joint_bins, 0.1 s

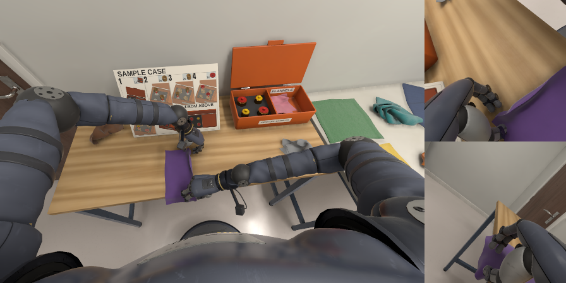R joints 47 38 -104 110 62 -8 -23, 281 41 873, 0 40 -92, 0 92 40, 28, tips 15 25 124, 23 68 125, 6 69 125, -10 40 66, -22 39 60. L joints 82 13 -123 78 96 -42 -27, 490 40 873, 0 40 -92, 0 92 40, 28, tips 15 -25 124, 24 -68 125, 6 -68 125, -10 -40 66, -21 -39 59. Torso joints 828. Base. Head -8 58. Camera 118 -10 1525, 52 -7 -85, -14 -99 0

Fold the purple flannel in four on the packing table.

125 132 137 136 121 116 134 75 128 128 128 128 128 128 128 128 128 128 128 128 128 128 128 131 133 131 134 128 130 130 76 128 128 128 128 128 128 128 128 128 128 128 128 128 128 128 128 128 128 128 128 128
